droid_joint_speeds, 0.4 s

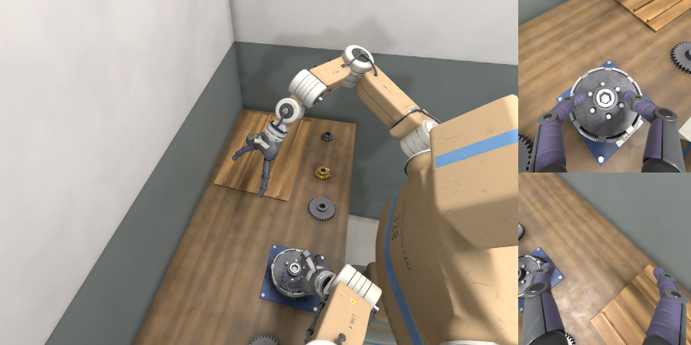R joints 119 47 -99 106 -58 4 -154, 512 -200 221, 50 40 -77, 63 -78 0, 126, tips 0 -82 141, 0 82 142. L joints 115 8 -113 136 -52 -38 -103, 341 17 89, 46 -45 -76, -69 -72 0, 55, tips 0 36 146, 0 -35 146. Torso joints 442. Base. Camera 360 302 896, 14 -60 -79, -99 -16 -5

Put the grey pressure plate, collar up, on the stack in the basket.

[0.00, 0.00, 0.00, 0.00, 0.00, 0.00, 0.00, 0.00, 0.000, 0.000, 0.000, 0.000, 0.000, 0.000, 0.25, 0.62, 0.10, -0.16, 0.19, 0.62, -0.64, 0.56, 0.000, 0.000, 0.000, 0.000, 0.000, 0.000, 0.000, 0.000, 0.000, 0.000]
